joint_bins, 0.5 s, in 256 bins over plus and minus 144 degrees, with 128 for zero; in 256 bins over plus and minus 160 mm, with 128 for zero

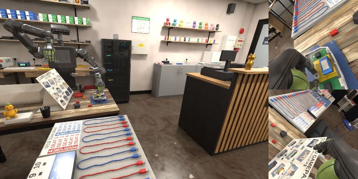R joints 142 24 -114 115 96 -69 87, 424 -45 1106, 0 0 -100, 100 0 0, 96, tips 15 -12 123, 21 106 124, 4 106 125, -13 107 122, -28 104 102. L joints 33 40 -27 93 32 -73 28, 563 313 804, -1 0 -100, -100 -9 1, 2, tips 12 -35 123, 16 -61 125, 7 -43 67, -10 -40 59, -22 -40 54. Torso joints 380. Base. Camera 1747 138 1244, -86 40 -32, 41 91 4

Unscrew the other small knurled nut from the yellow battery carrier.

128 128 128 128 128 128 128 255 128 128 128 128 128 128 128 128 128 128 128 128 128 128 128 136 130 125 112 162 130 73 8 130 128 128 128 130 128 127 128 134 128 128 133 128 129 133 128 128 128 128
